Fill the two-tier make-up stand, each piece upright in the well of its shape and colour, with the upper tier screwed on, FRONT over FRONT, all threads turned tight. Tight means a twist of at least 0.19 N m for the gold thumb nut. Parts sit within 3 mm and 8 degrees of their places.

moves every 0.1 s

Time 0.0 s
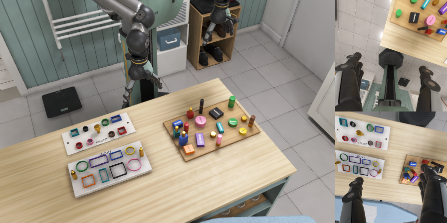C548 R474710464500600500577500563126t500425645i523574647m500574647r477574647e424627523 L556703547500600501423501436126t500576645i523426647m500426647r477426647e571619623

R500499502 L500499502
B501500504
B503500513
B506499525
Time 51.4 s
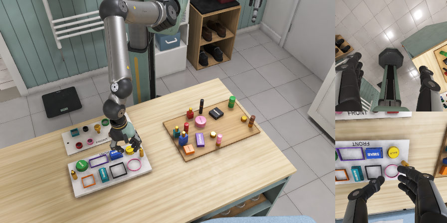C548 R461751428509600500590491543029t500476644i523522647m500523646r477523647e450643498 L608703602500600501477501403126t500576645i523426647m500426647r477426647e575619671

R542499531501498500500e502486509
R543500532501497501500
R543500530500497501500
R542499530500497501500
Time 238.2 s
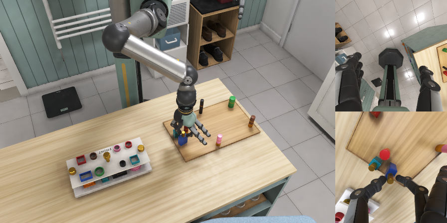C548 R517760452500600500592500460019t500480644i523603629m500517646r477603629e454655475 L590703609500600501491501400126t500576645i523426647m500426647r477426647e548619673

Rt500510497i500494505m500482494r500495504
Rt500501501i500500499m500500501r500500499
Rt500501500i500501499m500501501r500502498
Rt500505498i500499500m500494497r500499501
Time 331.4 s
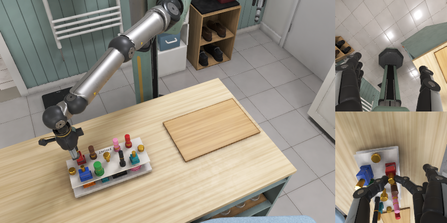C548 R411745417504599511465492593009t500486644i523578645m500513646r477582643e455675487 L613703603500600501476501403126t500576645i523426647m500426647r477426647e580619672

hold
R501498503
R501498504
hold
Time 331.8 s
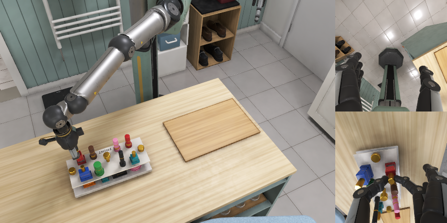C548 R411745418504599511465492593009t500486644i523578645m500513646r477582643e455674487 L613703603500600501476501403126t500576645i523426647m500426647r477426647e580619672

hold
hold
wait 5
R501499502500502501500
R501500502502506502500
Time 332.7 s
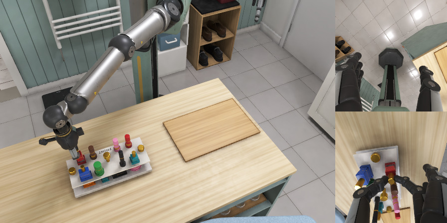C548 R411745418504599511466491594009t500486644i523578645m500513646r477582643e456674487 L612703603500600501476501403126t500576645i523426647m500426647r477426647e580619672

R501501503503507503500
R501502502e500504498
R500502503e500500500
R499501503e498501500
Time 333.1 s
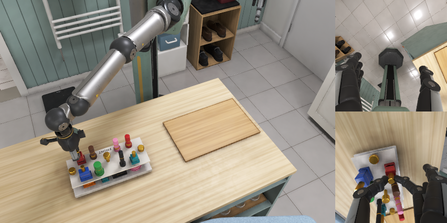C548 R412747418502599513473488595009t500486644i523578645m500513646r477582643e456676486 L613703603500600501476501403126t500576645i523426647m500426647r477426647e580619672

Re499504499
R499500501
R500501500
Re497499501
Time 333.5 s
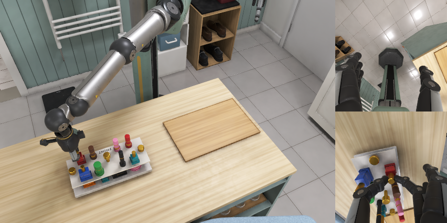C548 R411747417502599513473488595009t500486644i523578645m500513646r477582643e456678486 L613703603500600501476501403126t500576645i523426647m500426647r477426647e580619672

R499500503498500500500
R499501505496500501500
R501502506495500502500
R502502506495500502500
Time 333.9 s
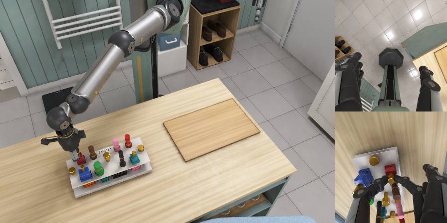C548 R411749418501600509473492596009t500486644i523578645m500513646r477582643e455668488 L612703603500600501476501403126t500576645i523426647m500426647r477426647e580619672

R502502505496500502500
R502502504496500502500
R501502504497500501500
R500501503
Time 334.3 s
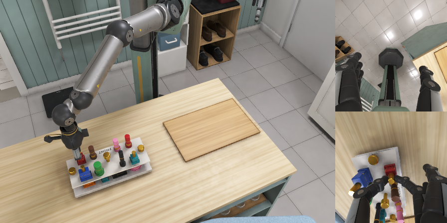C548 R412750419498600503473497596009t500486644i523578645m500513646r477582643e454661491 L613703603500600501476501403126t500576645i523426647m500426647r477426647e580619672

hold
hold
hold
hold
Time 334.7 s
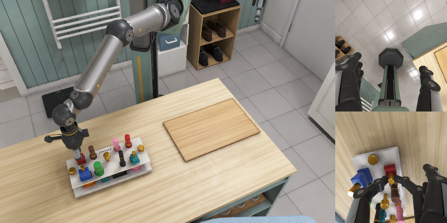C548 R412750419498600503473497596009t500486644i523578645m500513646r477582643e454661491 L613703603500600501476501403126t500576645i523426647m500426647r477426647e580619672

R499499502t500509496m500486494r500499500
Rt500503499m500495498
Rt500499500m500501500r500501500
Rr500501500
Rt500499500
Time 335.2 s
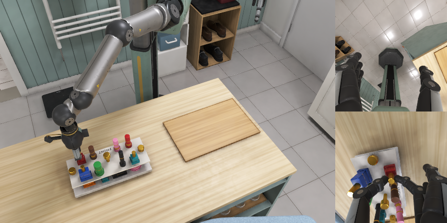C548 R412750419498600503473497596013t500484644i523578645m500515646r477583643e454661491 L613703603500600501476501403126t500576645i523426647m500426647r477426647e580619672

Rt500499500m500501500
Rt500497500m500502500
Rt500492500i500507497m500507500r500506497
Rt500492500i500514492m500507500r500510493
Ri500514492r500510493
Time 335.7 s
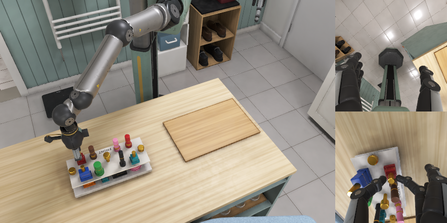C548 R412750419498600503473497596023t500479645i523584642m500520646r477588641e454661491 L613703603500600501476501403126t500576645i523426647m500426647r477426647e580619672

Ri500513491m500503500r500512491
Ri500511492r500513490
R500498501t500499500i500509493
R500489501i500507495r500507494
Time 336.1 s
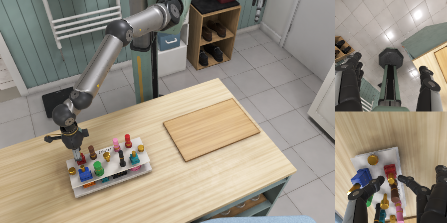C548 R412750419498600503473497596029t500476645i523598633m500523646r477599632e454661491 L613703603500600501476501403126t500576645i523426647m500426647r477426647e580619672

R501478502m500501500
R510469503i500502498
R522467502
R533474502
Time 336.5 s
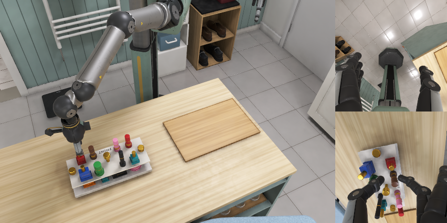C548 R417739419498600503473497596030t500475645i523602630m500523646r477602629e457652493 L612703603500600501476501403126t500576645i523426647m500426647r477426647e580619672

R541484502i500501499e513478505
R545488501e513482504
R545488501
R541490501500500500500
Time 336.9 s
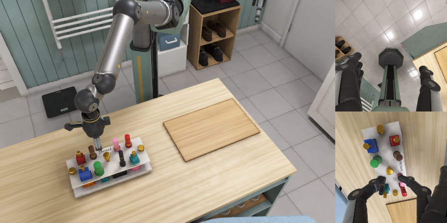C548 R437733419498600503473497596030t500475645i523603629m500524646r477602629e463641496 L613703603500600501476501403126t500576645i523426647m500426647r477426647e580619672

R535491502
R526492502
R518494501
R508497501
